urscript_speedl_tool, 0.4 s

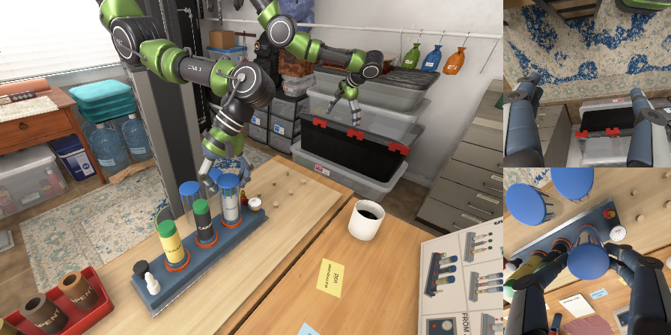R -62 362 432, 1 100 0, 91 0 41, 48, tips 0 -32 145, 12 32 146, -12 33 146. L 389 413 941, 0 100 0, -55 0 84, 126, tips 0 75 145, 12 -74 147, -12 -74 147. Base. Camera 1383, 0 59 81, 100 1 0

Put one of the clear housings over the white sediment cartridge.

speedl(in_tool([0.000, 0.000, 0.000, 0.00, 0.00, 0.04]), a=5) # right
rq_move(143) # right
set_thumb([0.000, -0.035, 0.005]) # right
set_index([0.000, 0.032, 0.004]) # right
set_middle([0.000, 0.031, 0.004]) # right
speedl(in_tool([0.000, 0.000, 0.000, 0.00, 0.00, 0.00]), a=5) # left
rq_move(0) # left
set_thumb([0.000, 0.000, 0.000]) # left
set_index([0.000, 0.000, 0.000]) # left
set_middle([0.000, 0.000, 0.000]) # left
set_base([0.000, 0.000, 0.000])
